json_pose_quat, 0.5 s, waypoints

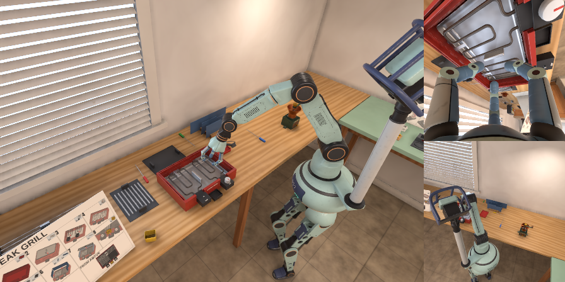R 576 -100 166, 33 -3 -94, 34 93 9, 43, tips 0 -29 146, 25 15 147, -26 15 147. Base. Camera 730 865 1103, -13 -76 -64, -99 13 4
{"arm": {"position": [0.576, -0.100, 0.166], "rotation": [0.167, 0.180, 0.969, 0.018], "gripper": 0.043, "thumb": [0.000, -0.029, 0.146], "index": [0.025, 0.015, 0.147], "middle": [-0.026, 0.015, 0.147]}, "base": [0.000, 0.000, 0.000]}

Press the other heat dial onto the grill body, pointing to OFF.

{"arm": {"position": [0.576, -0.099, 0.166], "rotation": [0.167, 0.181, 0.969, 0.017], "thumb": [0.000, -0.030, 0.146]}, "base": [0.036, 0.034, -0.030]}
